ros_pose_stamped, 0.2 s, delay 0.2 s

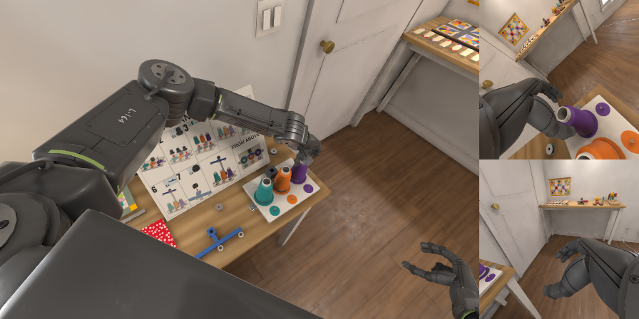R 360 -303 178, 40 56 -72, 81 -59 0, 55, tips 13 6 104, 20 73 105, 5 73 105, -9 34 56, -18 33 50. L 560 -12 130, -3 -1 -100, -81 58 2, 55, tips 12 -5 105, 20 -73 105, 6 -73 105, -8 -34 56, -18 -33 50. Base. Head 23 56. Camera 119 26 708, 51 22 -83, 39 -92 0
right_pose: {position: {x: 0.3599, y: -0.3029, z: 0.1780}, orientation: {x: -0.827, y: -0.422, z: -0.331, w: 0.171}}
right_gripper: {position: 0.0548}
right_thumb: {thumb_x: 0.0130, thumb_y: 0.0056, thumb_z: 0.1045}
right_index: {index_x: 0.0198, index_y: 0.0728, index_z: 0.1053}
right_middle: {middle_x: 0.0050, middle_y: 0.0731, middle_z: 0.1055}
right_ring: {ring_x: -0.0086, ring_y: 0.0339, ring_z: 0.0555}
right_little: {little_x: -0.0182, little_y: 0.0326, little_z: 0.0497}
left_pose: {position: {x: 0.5602, y: -0.0123, z: 0.1302}, orientation: {x: 0.459, y: -0.888, z: -0.002, w: 0.016}}
left_gripper: {position: 0.0551}
left_thumb: {thumb_x: 0.0125, thumb_y: -0.0053, thumb_z: 0.1046}
left_index: {index_x: 0.0201, index_y: -0.0731, index_z: 0.1052}
left_middle: {middle_x: 0.0055, middle_y: -0.0730, middle_z: 0.1049}
left_ring: {ring_x: -0.0080, ring_y: -0.0338, ring_z: 0.0557}
left_little: {little_x: -0.0179, little_y: -0.0326, little_z: 0.0499}
base: {forward: 0.0000, left: 0.0000, turn_left: 0.000}
head: {pan: 0.400, tilt: 0.976}

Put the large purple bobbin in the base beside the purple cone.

right_pose: {position: {x: 0.3599, y: -0.3028, z: 0.1781}, orientation: {x: -0.827, y: -0.422, z: -0.331, w: 0.171}}
right_gripper: {position: 0.0545}
right_thumb: {thumb_x: 0.0129, thumb_y: 0.0059, thumb_z: 0.1045}
right_index: {index_x: 0.0198, index_y: 0.0738, index_z: 0.1053}
right_middle: {middle_x: 0.0050, middle_y: 0.0729, middle_z: 0.1055}
right_little: {little_x: -0.0179, little_y: 0.0325, little_z: 0.0497}
left_pose: {position: {x: 0.5334, y: -0.0205, z: 0.1817}, orientation: {x: 0.548, y: -0.827, z: 0.077, w: 0.097}}
left_gripper: {position: 0.0550}
left_thumb: {thumb_x: 0.0125, thumb_y: -0.0056, thumb_z: 0.1046}
left_index: {index_x: 0.0200, index_y: -0.0733, index_z: 0.1052}
left_middle: {middle_x: 0.0056, middle_y: -0.0732, middle_z: 0.1049}
left_ring: {ring_x: -0.0080, ring_y: -0.0339, ring_z: 0.0558}
left_little: {little_x: -0.0175, little_y: -0.0326, little_z: 0.0491}
